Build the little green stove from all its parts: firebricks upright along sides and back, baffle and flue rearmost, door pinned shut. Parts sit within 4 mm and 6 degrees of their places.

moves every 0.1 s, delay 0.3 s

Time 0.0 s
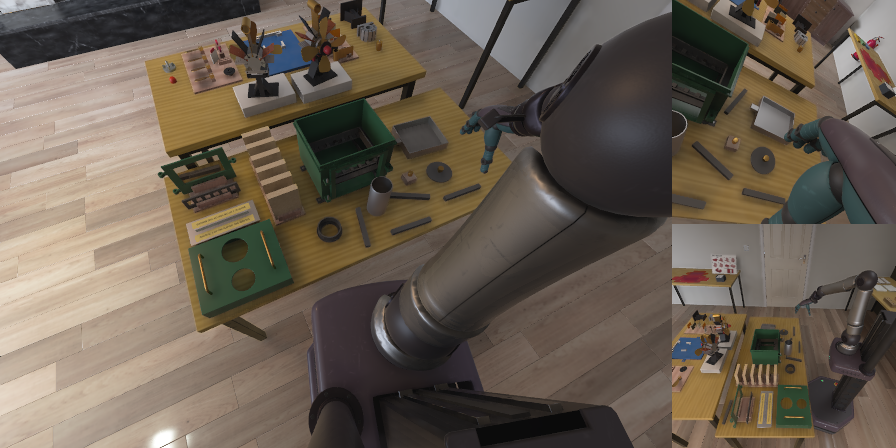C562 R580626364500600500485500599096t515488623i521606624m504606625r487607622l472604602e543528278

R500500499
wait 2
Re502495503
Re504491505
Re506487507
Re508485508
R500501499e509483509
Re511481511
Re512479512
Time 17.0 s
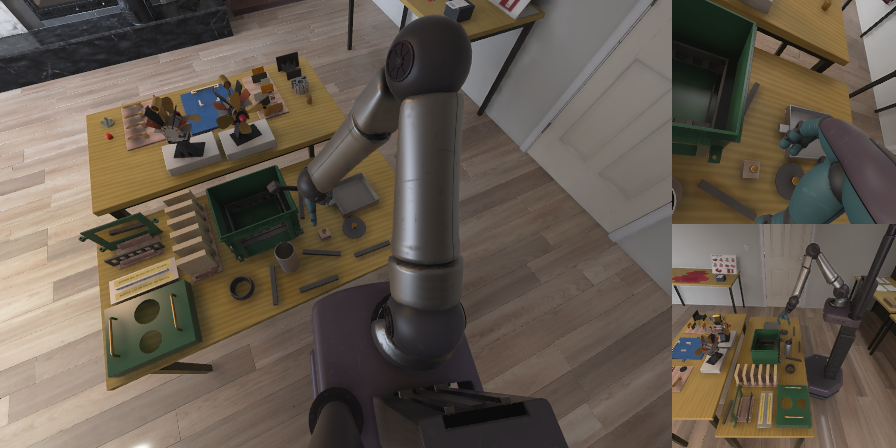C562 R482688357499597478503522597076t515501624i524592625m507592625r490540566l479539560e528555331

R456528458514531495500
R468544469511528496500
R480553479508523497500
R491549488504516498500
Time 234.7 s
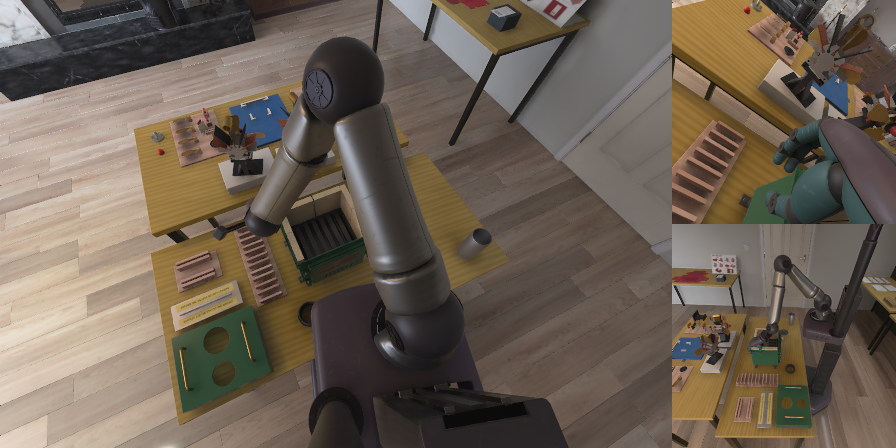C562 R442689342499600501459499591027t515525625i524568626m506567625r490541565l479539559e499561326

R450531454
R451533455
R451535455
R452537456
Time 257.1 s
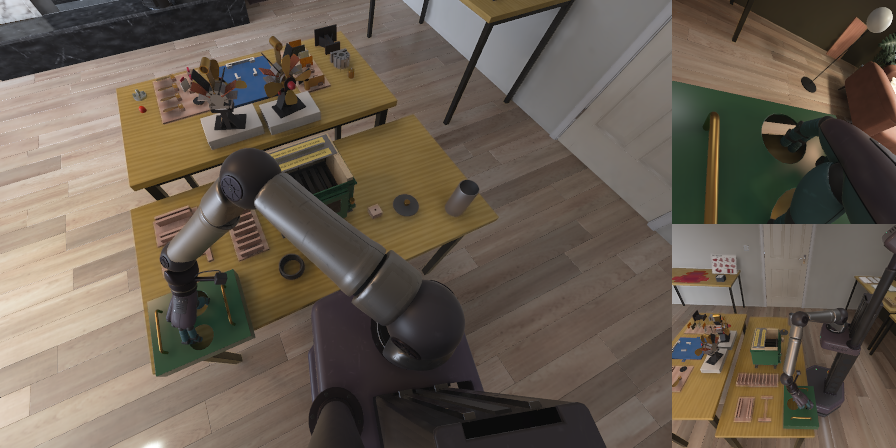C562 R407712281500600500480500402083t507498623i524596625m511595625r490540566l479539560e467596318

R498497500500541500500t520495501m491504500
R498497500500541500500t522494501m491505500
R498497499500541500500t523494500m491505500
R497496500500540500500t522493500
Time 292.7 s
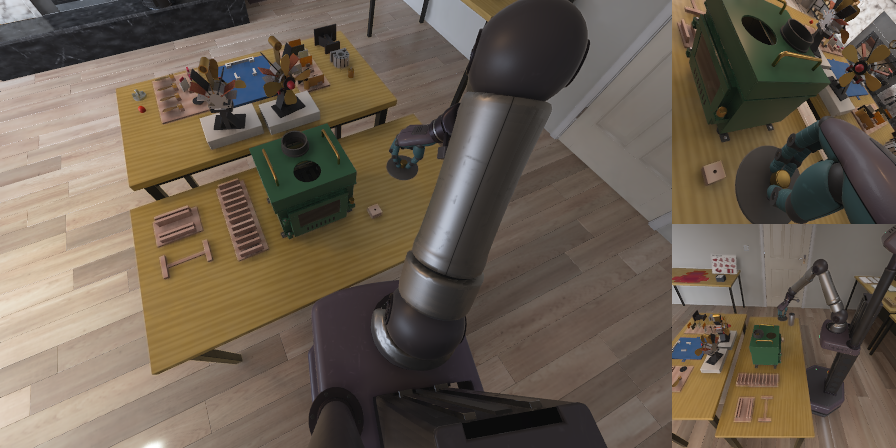C562 R544656382500600500409500542012t515531624i524557625m507560625r490542556l478542551e545543316

R436461492
R433468492
R431474492
R429481491
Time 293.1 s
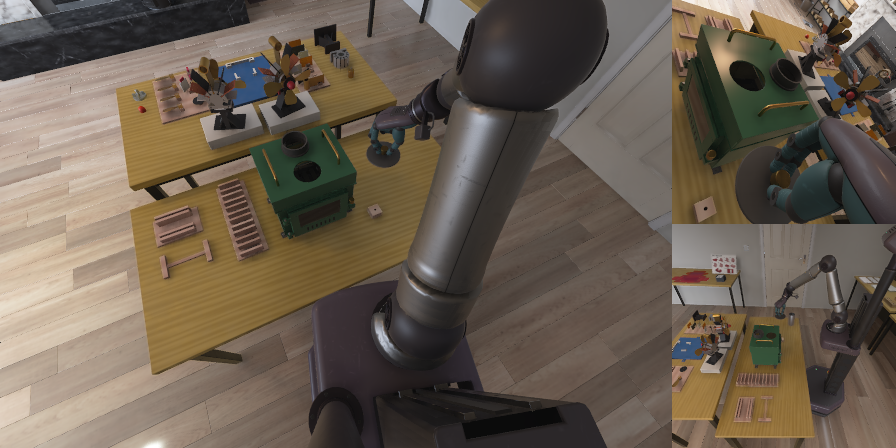C562 R529643380500600500409500542012t515531624i524557625m507560625r490542556l478542551e539537307

R427488491
R427497491
R428506492
R437518492
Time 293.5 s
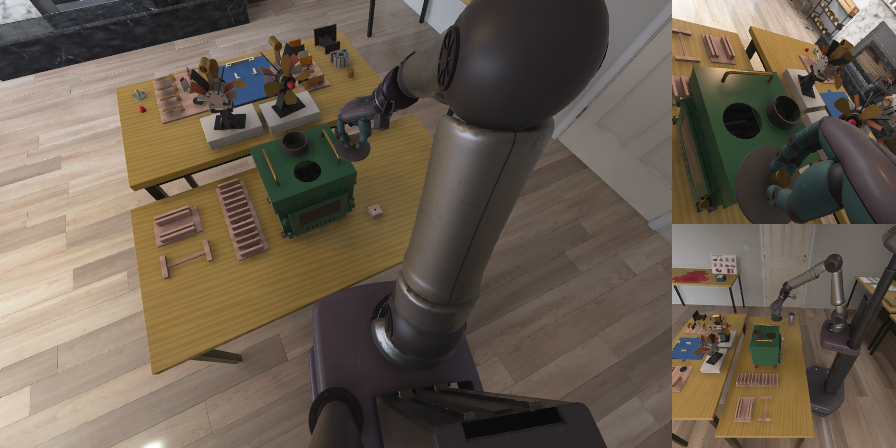C562 R508636377500600500409500542012t515531624i524557625m507560625r490542556l478542551e533533298

R450532493e488510521
R468539495e493512526
R483538497
R494528498
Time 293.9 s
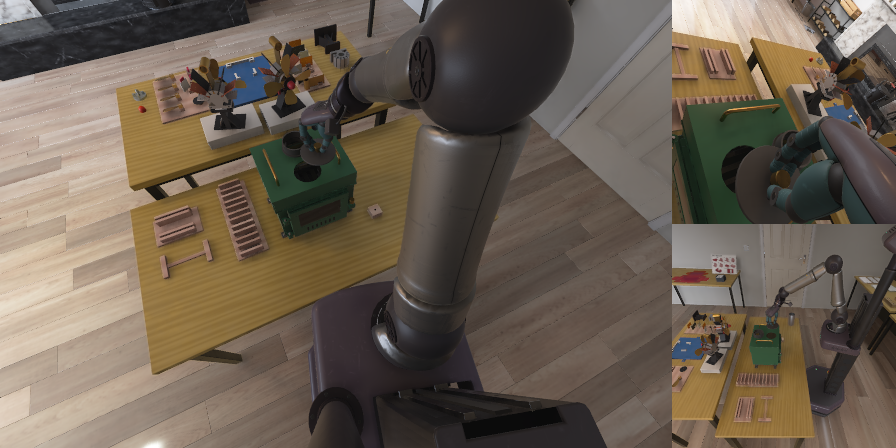C562 R486638375500600500409500542012t515531624i524557625m507560625r490542556l478542551e528533297

hold
R501506499
hold
hold
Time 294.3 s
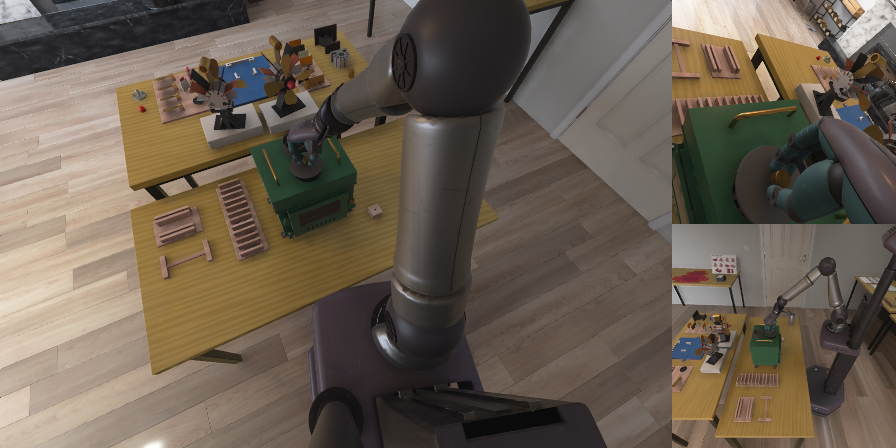C562 R480650374500600500409500542012t515531624i524557625m507560625r490542556l478542551e526537305

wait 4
R502498499t501520493i498492497r500501500
hold
hold
R502500498499500501500
R502502498
R502505498498500502500
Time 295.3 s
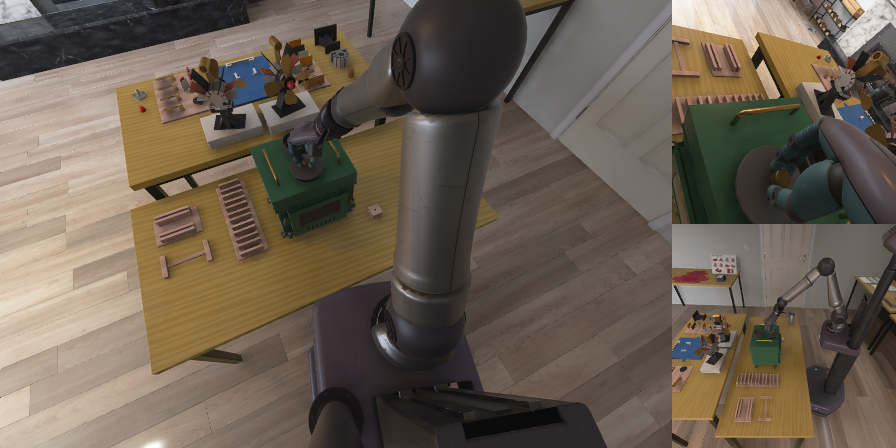C562 R480651374500600500409500542012t515531624i524557625m507560625r490543556l478542551e526537306

R502506499
R502507499
R502506500
R502504499
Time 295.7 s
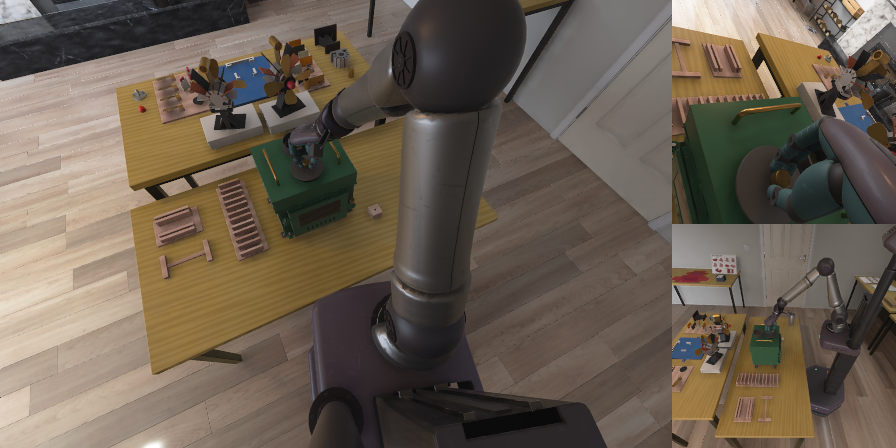C562 R480652374499600499409499542012t515531624i524557625m507560625r490543556l478542551e526538307

hold
hold
R501499499
hold
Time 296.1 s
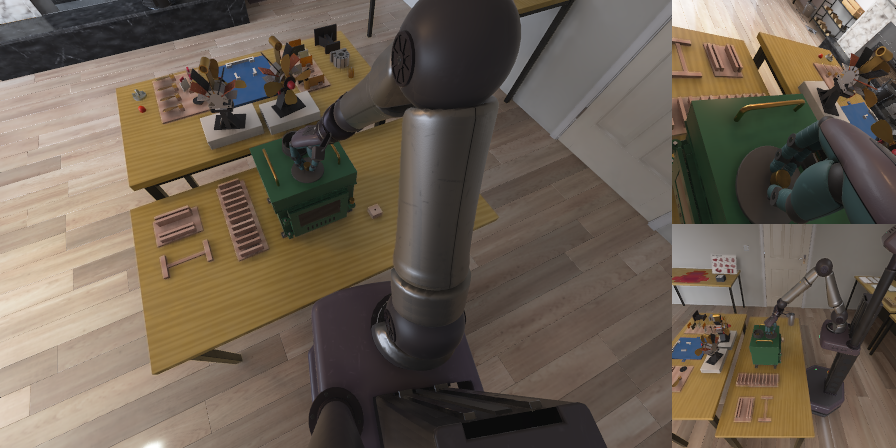C562 R480655374498600498409499542012t515531624i524557625m507560625r490543556l478542551e526539309

hold
R501499499t501510497i499496499m499495498
R501498499t500501500i500500501m500500501
R501491499t500498500i500502500m500502500
R502482499t500496500i500504500m501504500
R505471499500503500500t500490499i501513499m500510499r500499502l500499501
R511464500500507500500t500479500i500523500m500521500r500500504l501498505
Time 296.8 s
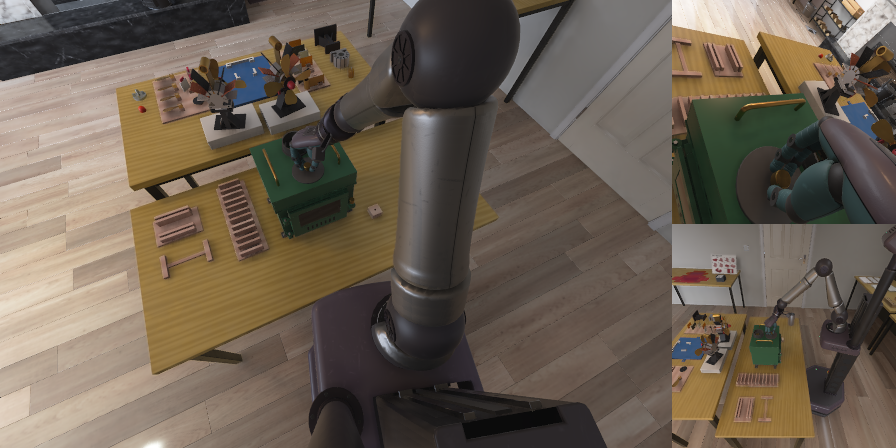C562 R480655374498600498409499542014t515530625i524558626m506561626r490543556l478542551e526539309

R528466500500514500500t500474500i499529500m500527500r500499504l501499504
R547472501500520500500t500481500i499521500m500520500l501498504
R564483502500523499500r500497504l500499504
R573492502501524499500r500498504
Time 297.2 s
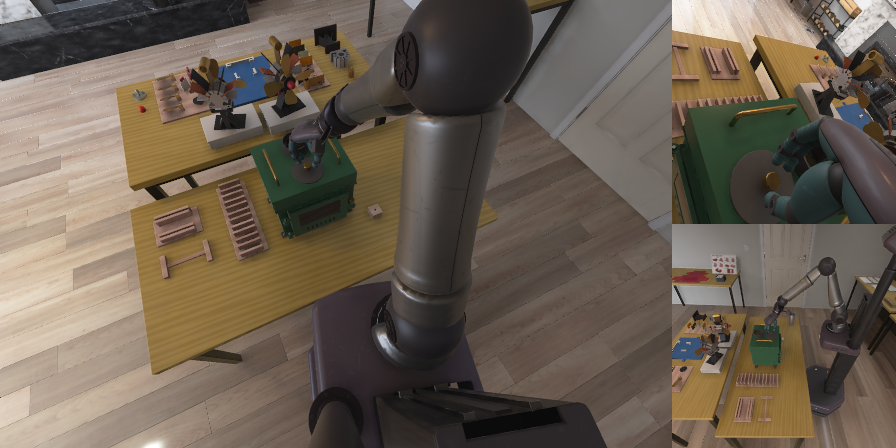C562 R481648374498600498410499544037t515520624i525571625m507572625r490542558l478540552e526536304

R577501502500523499500r500499504l500501503
R578507502500523500500l501500502
R578511502500522500500r500500502l501500501
R578513502500521499500e516501505
